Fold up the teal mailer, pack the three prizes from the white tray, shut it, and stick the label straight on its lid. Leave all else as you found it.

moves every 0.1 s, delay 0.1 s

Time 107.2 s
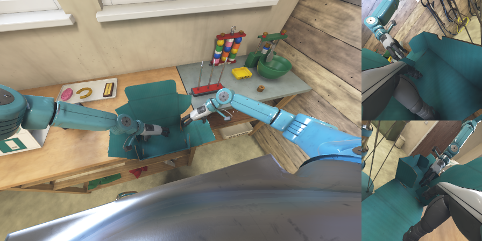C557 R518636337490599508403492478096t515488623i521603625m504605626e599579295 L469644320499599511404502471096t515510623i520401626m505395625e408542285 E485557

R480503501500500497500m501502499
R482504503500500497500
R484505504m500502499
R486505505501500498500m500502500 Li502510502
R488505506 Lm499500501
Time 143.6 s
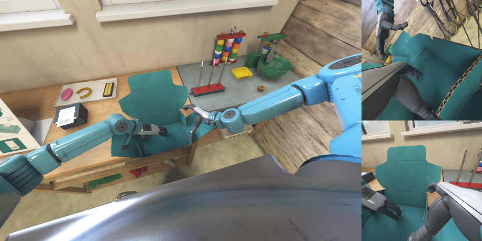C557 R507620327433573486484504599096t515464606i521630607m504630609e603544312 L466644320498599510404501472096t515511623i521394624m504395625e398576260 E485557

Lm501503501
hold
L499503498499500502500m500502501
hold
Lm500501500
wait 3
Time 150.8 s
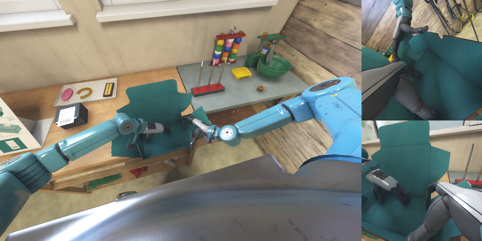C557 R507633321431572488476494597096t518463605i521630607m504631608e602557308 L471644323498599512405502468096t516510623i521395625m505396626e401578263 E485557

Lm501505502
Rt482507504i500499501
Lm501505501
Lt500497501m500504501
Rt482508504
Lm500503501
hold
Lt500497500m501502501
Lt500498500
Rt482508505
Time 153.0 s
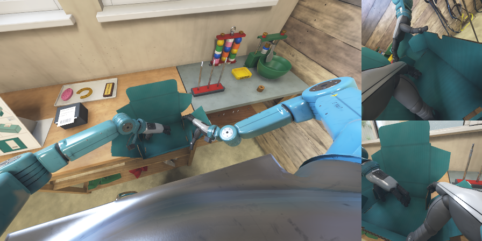C557 R507633321432572488476494597096t518463606i521630607m504630608e602557309 L471644323498599512405502468096t515509622i521394624m504394626e401578263 E485557

hold
hold
Lm500498500
Rm500500501
hold
hold
Lm500497501
hold
hold
Rt482510505i500499501m500500499
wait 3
Rt482510506
Lt502499501m501496500
Ri500500501
hold
hold
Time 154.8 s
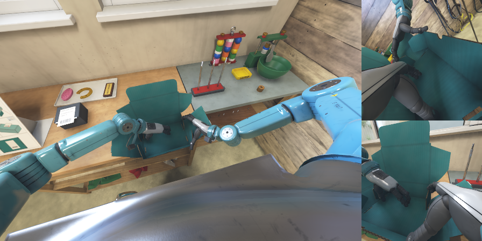C557 R507633321432572488476494597096t518463606i521630607m504630608e602557309 L471644323497599511405501468096t516509623i521394624m504394625e401578263 E485557

Ri499499500
hold
Lm500495500
hold
hold
Rt482510506
hold
hold
hold
Lm500494500
Ri500499501
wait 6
Ri499498500
hold
hold
Lm499493499
Ri500500501m500500501
R501509507506500501500
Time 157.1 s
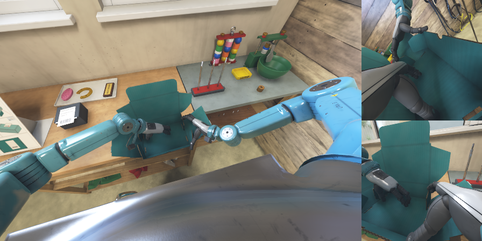C557 R507633321432572488476494597096t518463606i521629607m504631608e602557309 L471644323497599511405501468096t515509623i521394624m504391625e401578263 E485557

R502509506506499501500 Lt502499500m500497500
R502509506506499501500t482510505 Lm501499501
Lm501500501
Rt482510505 Lm501501501
Lm501502501
Ri499499501 Lm501503501
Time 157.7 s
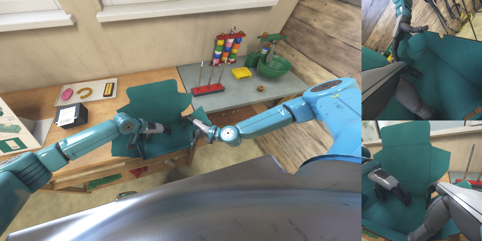C557 R507633320432572487475493597096t519463606i522630607m504631608e603557308 L471645323497599511405500468096t516509623i521394624m504389625e402578263 E485557

hold
Rt488509506i499497503m500497503 Lm501504501
R501507509t494510508i500491507m500491507 Lm501505501
R501506511505500501500t496513510i500489509m500490508
R500505511504501501500t495512509i499493504m500496501 Lm501506502
R500505509t493523513i498486506m500493501 Lm501506502
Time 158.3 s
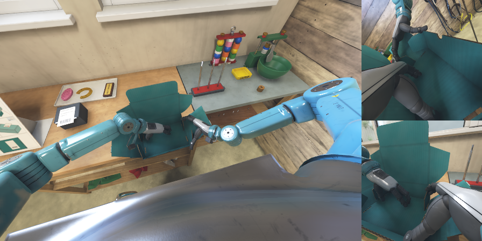C557 R508633321431572489475492597096t525464607i523623613m504623615e603557308 L471645323497599511405500468096t516510622i521394624m504390624e402578263 E485557

R500505508503502500500t493534517i497479507m500490502 Lm501507502
R500504508
R499505509503502500500t492531514i499487504 Lm501508503
R498506508503502500500t490522508i499495502 Lm501509503
Rt489512503i500500501m501500501
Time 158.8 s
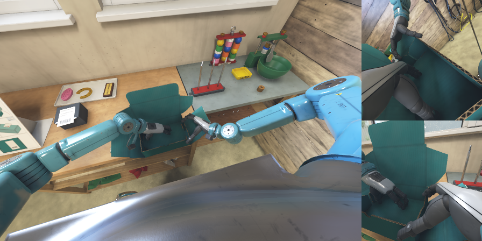C557 R508631323431572489477493597096t529488621i521602621m503613617e603556308 L471645323497599511405501468096t516510622i521394624m504391625e402578263 E485557

Rt489513504i499492505m501491507 Lm501509502
Rt491517503m501490507 Lm501510502
Rt493514503i499493505m501489507 Lt501497500
Rt493510503i498498502m501493504 Lm502511502
Rt493505502i498501501m502495503
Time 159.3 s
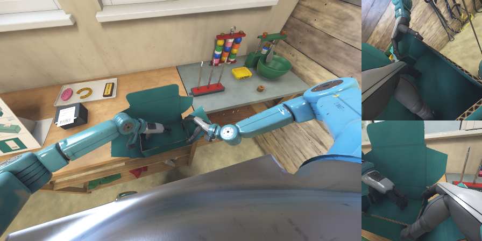C557 R508632324431572492479490597096t523490623i523599626m502609623e603557308 L471645323497599511405501468096t516510622i521394624m504391625e401578263 E485557

R498504504500500500500t493503501i498503499m502497502 Lt500497501
Rt494503501i498504499m502498501 Lm502512502
Rt495502500i498504498
Rt496502500m502499500 Lm502512502
Rt497501500i498505498
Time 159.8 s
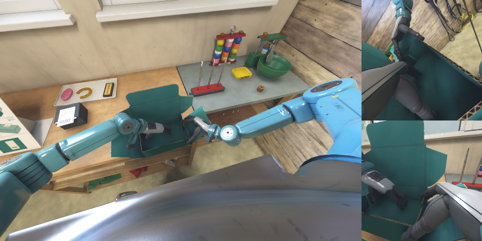C557 R508632324431572493479489597096t518487622i524600626m502607624e603558307 L471645323498599511405501468096t516511622i521394624m504392625e401578263 E485557

Lm502512502
Rm502500501 Lm502513502
R499503503t498500500 Lt499497500
Ri497506498
Rt499500500 Lm502514502
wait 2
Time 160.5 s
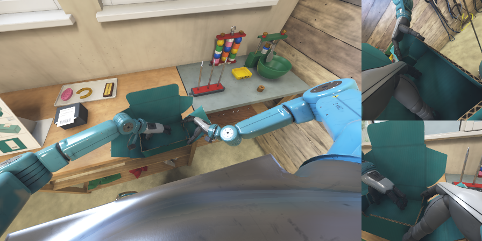C557 R508632324431572493479489597096t516486622i524602626m502608624e603558307 L471645323498599511405501468096t516510622i521394624m504393625e401578263 E485557

Rm502499500 Lm501511502
hold
Lm501509502
Lm501508502
hold
Lm501507502
hold
Lm501506502
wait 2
Lm501505502
hold
Lm500504502
hold
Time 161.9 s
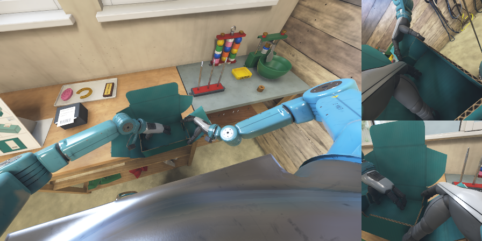C557 R508632324431572493479489597096t516486622i524603625m502609624e603558307 L471644323498599512405502468096t515510622i521394624m504396626e401578263 E485557

Lm500503502
hold
hold
Lm501502502
hold
hold
Lm501501501
hold
hold
Lm500500501
hold
Lm500499500
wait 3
Lt501499500m501499501
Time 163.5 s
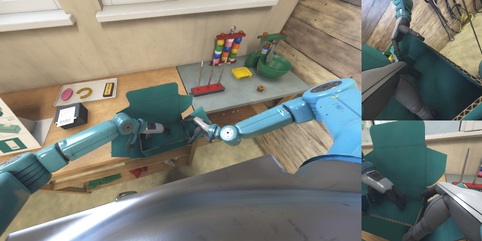C557 R508632324431572493479489597096t516486622i524603625m502609624e603558307 L471644323497599511405501468096t515509622i521394624m504395625e401578263 E485557

hold
Lm501498501
hold
hold
hold
hold
hold
Lm500498501
Lm500497501
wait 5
Lt501499501
Lm500496501
hold
hold
Rt499497499i500504498m500506499
Rt498492497i502512495m500510498 Lm500495500
Rm500512497
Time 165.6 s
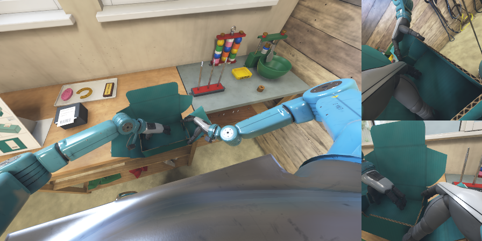C557 R508632324431572493479489597096t515484622i525604625m502611624e603558307 L471644323498599511405502468096t516508623i521394624m504395626e401578263 E485557

Rt498496497i500508496m500511497
Rt499500499i498507496m501505499 Lm500495499
Rt500505501i497504497m501497501 Lt501500500
Rt503514506i497506497m501487504
Rt505521508 Lm500494500
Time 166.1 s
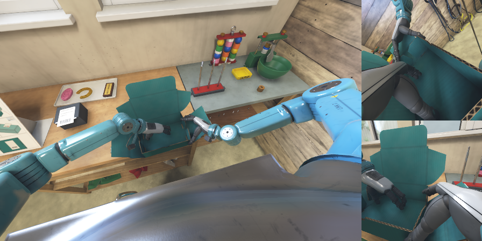C557 R508633324431572493479489597096t514480619i525613621m501623621e603558307 L471644323497599511405501468096t516508623i521394624m504394625e401577262 E485557

Rt504527508i499505498
Rt502520505i499500500
Rt501511503i500496502
Rt501497499i500492504 Lt502500500
hold
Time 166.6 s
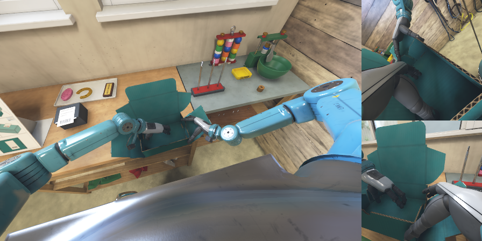C557 R509633323431572492478490597096t514492624i525612622m500616623e603558307 L471644323497599511405501468096t516508623i521394624m503394625e401577263 E485557

hold
Rt501490497i498503499
Rt501493498i497507497 Lm501493500
Ri496509496 Lt502500500
Rt501498499i495508496
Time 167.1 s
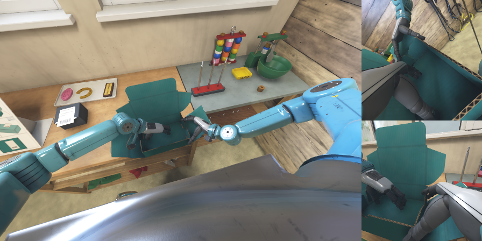C557 R508633324431572493479489597096t514481620i526610623m500613624e603558307 L471644323497599511405501468096t516508622i521394624m504393625e401577262 E485557

Rt502498499i494506496
Rt502499500i494503498 Lm501497500
Lm501498500
Lm501499500
Lm501500500
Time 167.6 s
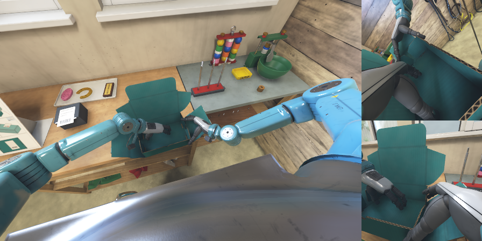C557 R508633324431572494479489597096t515478619i524612622m499614623e603558307 L471644323497599511405501468096t516508622i521394624m504390625e401577263 E485557

Lm501501500
hold
Lm502502501
hold
Lm502503502
Lm502504502
Lt502499500
Lm501505502
hold
Lm501506502
hold
Lm502506502
Lm502507502
hold
Lm501508502
hold
Lm501509502
hold
hold
Lm502510502
hold
Lm502511502
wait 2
Lm502511502
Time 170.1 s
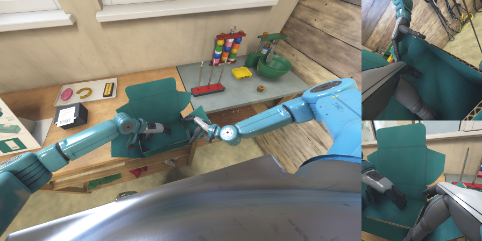C557 R508633324431572494479489597096t515478619i524611622m499614623e603558307 L471645323497599511405501468096t516510622i521394624m504392625e401578263 E485557

Lm502512502
hold
hold
Lm502513502
hold
hold
R498502500 Lm502513502
R499503499 Lm502514502
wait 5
L496485497t500487504i500507501m500510501
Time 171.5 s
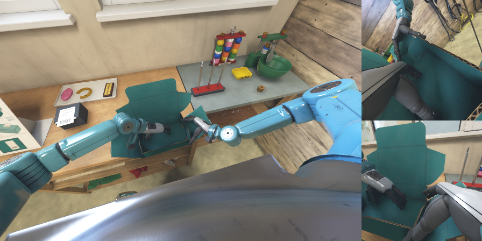C557 R508633324431572494479489597096t516479619i524611622m499614623e603558307 L471644323498599512405501468096t516510622i521394624m505395625e401578262 E485557

L495459497t499482503i500513501m500511500
L497438502500499501500t498483502i500515501m499510500
R499502499 L495437500499498501500i500512500m499511500e483471507
L482444496t499493499i500512500m500512500
L466455491t500494500i500511500m500511500
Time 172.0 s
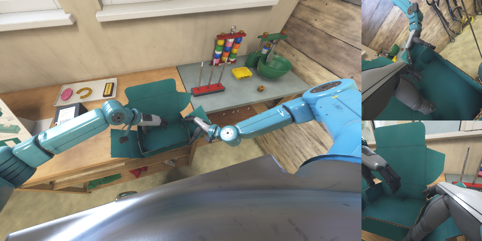C557 R508633324431572494479489597096t516479619i523612622m499615623e603558307 L469623322496599510406499467066t515492625i521410625m504410626e395569264 E485557

L453470483t500496500i500505500m500502499
L446483477t501480497i500514498m500507498
L443493474t500499500i500502500m500502500
L443499472500500498500t500492499i500507500m500506500
L445507471502499491500t500508501i500495501m500500501
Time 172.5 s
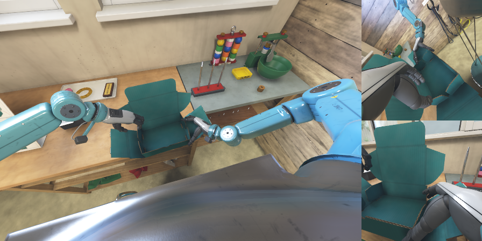C557 R508633323431572493479489597096t516479619i523612622m499615623e603558307 L446609312495599510406499466038t516477624i521426625m504422624e378558248 E485557

L447513473504498483500t500505500
L454518478506497476500i500496500
L462522483508496471500m500499500
L465525485510496468500
L464527485511495466500e515538483
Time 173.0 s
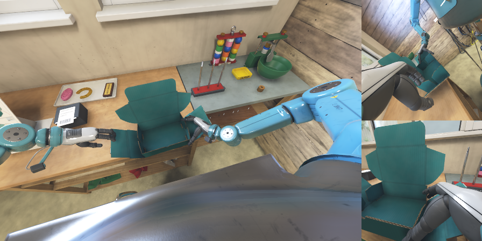C557 R508633324431572493479489597096t516479619i523612622m499615623e603558307 L422615300527594518413532464048t515485624i521421625m504422625e371554220 E485557

L473537489510496471500e526556495
L486551493507497480500e537565508
L499543497503499490500e531548512
L503521499501500496500
hold
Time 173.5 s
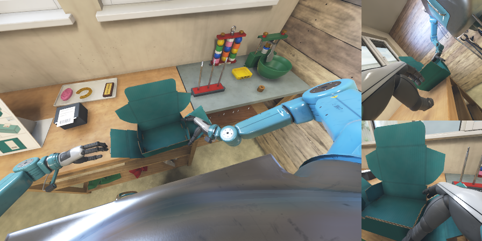C557 R508633323431572493479489597096t516479619i523612622m499615623e603558307 L411634295562571533437570466048t515485624i521421625m504421625e384579219 E485557

hold
hold
hold
L501500501
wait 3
L507500501
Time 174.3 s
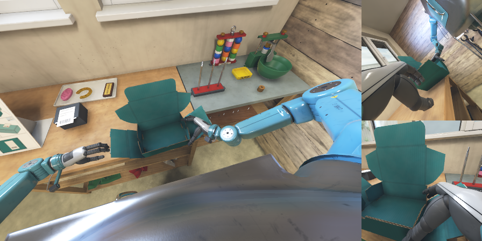C557 R508633323431572493479489597096t516479619i523612622m499615623e603558307 L412635295562571533437570467048t515485624i521421625m504421625e385580219 E485557

L514499501e505506493
L519496504e507508492
L521492506499502501500e506507495
L520488509499504502500
L518485509498505504500
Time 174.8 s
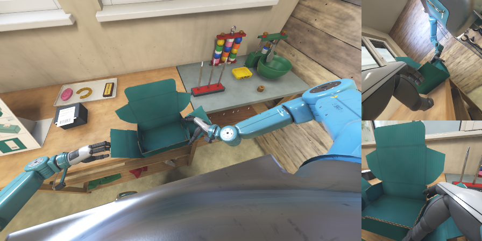C557 R508633323431572493479489597096t516479619i523612622m499615623e603558307 L419633297562571532437570467048t515485624i521421625m504421625e387582217 E485557

L518484510497506507500
L518484511496506510500
L518484511494506513500
L518485510494504515500
L519487509495503514500
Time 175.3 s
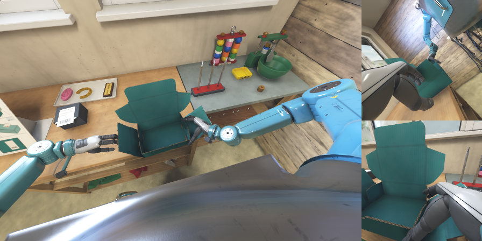C557 R508633323431572493479489597096t516479619i523612622m499615623e603558307 L428625301553582521424557470048t515485624i521421625m504421625e383578221 E485557

L518490507496501511500
L512494505497500506500
L504498502499500502500
hold
hold
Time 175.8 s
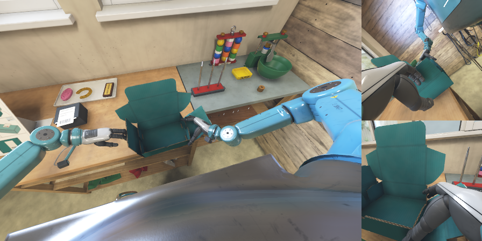C557 R508633323431572493479489597096t516479619i523612622m499615623e603558307 L435621304539591514415542469048t515485624i521421625m504421625e380573225 E485557

hold
Ri498493503m506493502
Ri496489504m510488503
Rm510483504
Rt499500500i496497501m510482503
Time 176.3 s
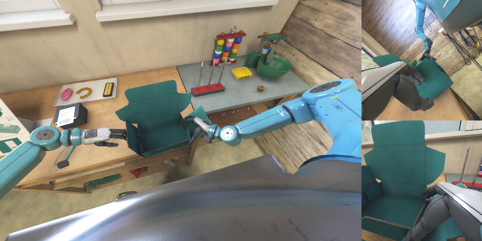C557 R508633323431572493479489597096t516478619i525606624m502612624e603558307 L435621304540591514415542469048t515485624i521421625m504421625e380574225 E485557

Rt499499500i496503499m509483503
Ri496508497m509486502
Ri496509496m508489501
hold
Rt500501500i496502499m494509497
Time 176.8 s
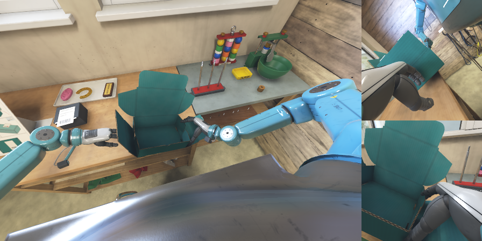C557 R508633323431572493479490597096t515477619i525605624m509602627e603558307 L435621304540591514415542469048t515485624i521421625m504421625e381574225 E485557

Rt500501500i497500499m489517495
Ri498498500m489519495
Ri499498501m493510497
Rm502498501
Rt500499500m505493502
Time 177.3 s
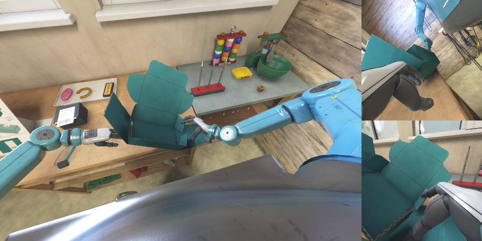C557 R508633323431572492479490597096t515478619i521601626m498619622e603558307 L435621304540591514415542469048t515485624i521421625m504422625e381574225 E485557

Rt500499500m505492503
R499502500m503495502
R498504500
hold
hold
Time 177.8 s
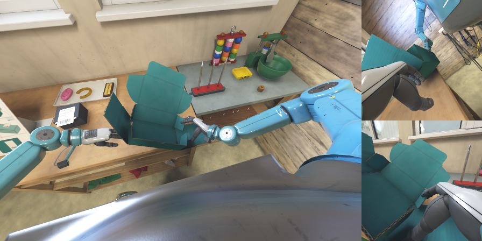C557 R508634323431572492479490597096t515478619i521602625m504610625e602559307 L435621304540591514415542469048t515485624i521421625m504421625e380574225 E485557

hold
R499500499 L498501499
R498499499 L494503498
R497498498 L491505498
R497497498 L489506497
R497495497 L487506496
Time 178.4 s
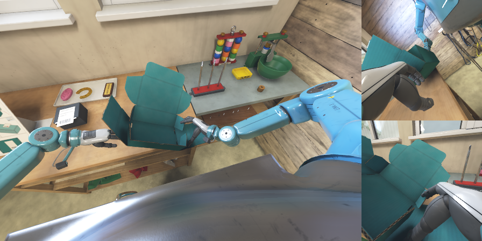C557 R507634323431572492479490597096t515478619i521602625m504610625e602559307 L433623303540591514415542469048t515485624i521421625m504422625e380574224 E485557

R496493497 L485506495
R495492498 L482506495e497495497
R494491498m501499499 L480505494
R495489497 L478505494
R495487497m503500499 L476504493
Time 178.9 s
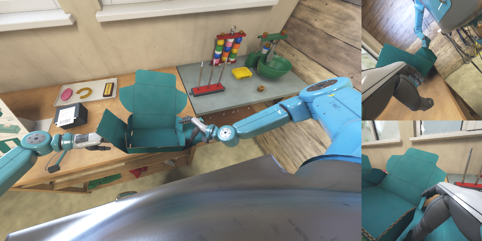C557 R505631322431572492479490597096t515478619i521602625m503609625e601558308 L424626301540591515415542469048t515485624i521421625m504422625e379572222 E485557

R495486498m504501500 L474503492
R495485497m505501500 L472502492
R497484498m504501501 L472501492
R499483499 L471500492
R500484499m501499502 L472498491
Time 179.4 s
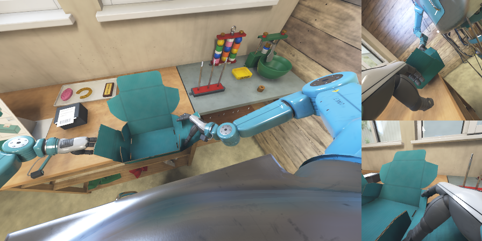C557 R502623320431572492479490597096t515478619i522602625m506611624e601554309 L410627297540591515415542469048t515485624i521421625m504422625e378570220 E485557

R501485500m499496502 L472496492
R502488501m497494502 L474493492
R502490500m496492500 L477490494
R502494500m497494499 L486493496
Rm499497498
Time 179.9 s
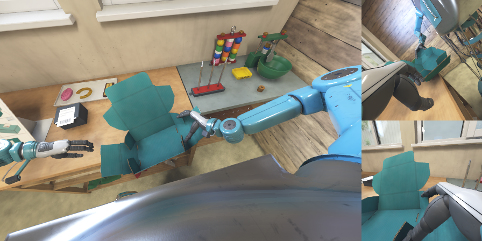C557 R503616320431572492479490597096t515478619i521601626m503609626e604550309 L396624293540591515415542469048t515485624i521421625m504421625e376567219 E485557

Rm503500498 L500500500
Rm506503498
Rm508505499
R500501502m509505501 L502492500t500506500i500495500m500494500e496492498
R500503504m507500502 L505477499t500511500i500489500m500489500
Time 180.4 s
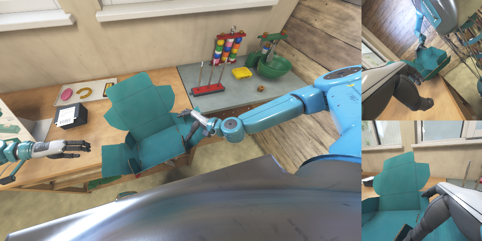C557 R503615320431572492479490597096t515477619i522601626m505610623e604550309 L395624292540591514415542469048t515485624i521421625m504421625e376567219 E485557

R499505507m502497504 L510467500500500502500t500516500i500484500m500484500
R499507510m496493504e495500504 L516467502499500504500t500518500i500483500m500483500
R500510514m491489504 L523472506499500509500t500518499i500483499m500482500
R501513517m490487501 L531480510498500514500
R502514517m490493499 L536486511498501517500
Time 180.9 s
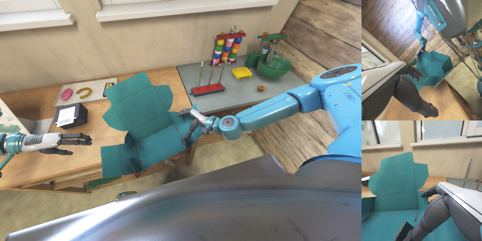C557 R503619325431572492479490597096t515477619i521601626m505609627e603550310 L402610293533593514412536468091t515506624i521400625m504400626e372557215 E485557

R502515517m494503496 L538489513499501517500
R502515517m502507497 L538490513499500516500
R502514516m506507498 L538491513499500515500
R503513513m507504500 L537493513499500512500
R503512510 L536497514499499508500
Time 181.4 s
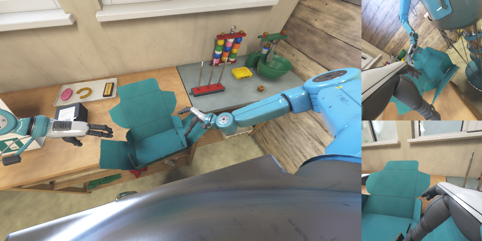C557 R504626333431572492479490597096t515477619i521602625m499608624e601553311 L420604300503599510405507469096t515512623i521394624m504394625e372557223 E485557

R503511507 L536500514
R502508505m501500500 L535502513500500501500
R501504503 L528502510
L514501505
hold
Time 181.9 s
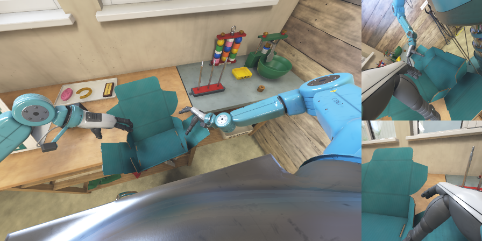C557 R505631337431572492479490597096t515478619i521602625m504610625e600556310 L437604306496599509405499468096t515512623i521394624m504394625e378565238 E485557

R500500499
hold
hold
hold
hold
L499501499
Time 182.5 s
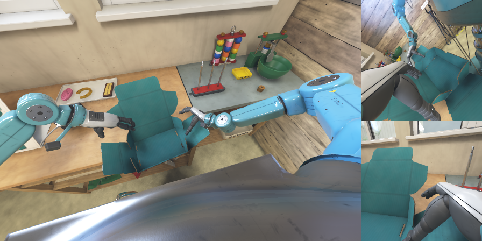C557 R505631337431572492479490597096t515478619i521602625m504610625e600556310 L438604307496599510405499468096t515512623i521394624m504394625e379566238 E485557

hold
L500500500
hold
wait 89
R501495500 L522504506500499500500
R503489499 L545508512500498500500
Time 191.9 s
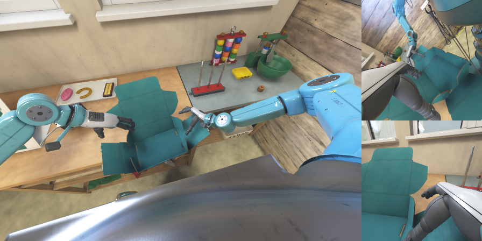C557 R505631337431572492479490597096t515478619i521602625m504610625e600556310 L439604307496599510405499468096t515512623i521394624m504394625e379566238 E485557

R504487499 L556510515500497500500
R503487498499500500500 L553513515500497500500e529517533
R500487496498501499500 L540526511
R498488494497501499500 L524541507
R496490493495501499500 L511552504
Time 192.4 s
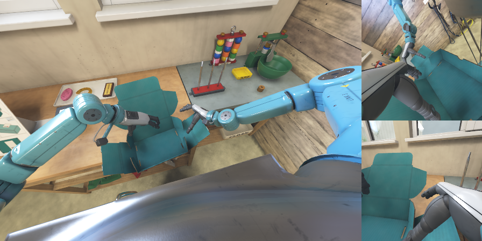C557 R506624335431572492480492598096t515478619i521602625m504610625e602551310 L463614314495599509406499465096t515512623i521394624m504394625e391575253 E485557

R495492491493501498500 L503556503501499500500
R493492490493501498500e488482512 L499557503
R493494491493502498500e484479515 L497554505
R496496495e488485510 L496536507
Re496493504 L495515509
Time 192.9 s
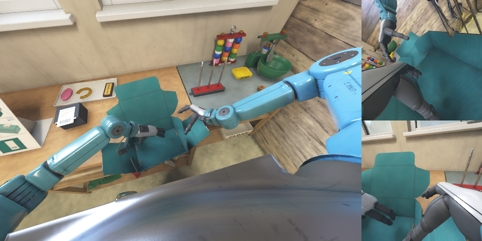C557 R503620331433573485482503598096t515478619i521602625m504610625e598543315 L464642316495599509407499464096t515512623i521394624m504394625e399585250 E485557

L496502510
L497500510500501500500
L498499512500503500500
L497500514500504500500
L498500516500505500500
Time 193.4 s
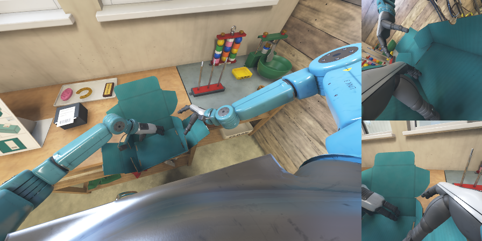C557 R503620331433573485482504598096t515478619i521602625m504610625e597542316 L462644322496599509406499466096t515512623i521394624m504394625e401585253 E485557

L498500518500505500500
L498500517500505500500
L498500516500504500500
L498500514500504500500
L499500511
